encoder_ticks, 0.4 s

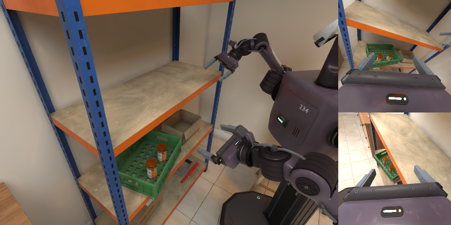R joints 110 138 -53 142 -72 34 -97, 305 -398 573, 81 18 -56, 38 -89 26, 110. L joints 39 62 -20 131 -51 7 -75, 460 61 530, 40 -85 -33, -80 -50 32, 110. Torso joints 648. Camera 667 507 941, -12 -83 -55, -99 14 0
3296,3614,1449,3666,1227,2435,939,110,2490,2751,1823,3541,1472,2131,1191,110,648

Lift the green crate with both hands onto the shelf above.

3290,3598,1473,3655,1214,2444,948,110,2511,2745,1826,3538,1455,2135,1206,110,611
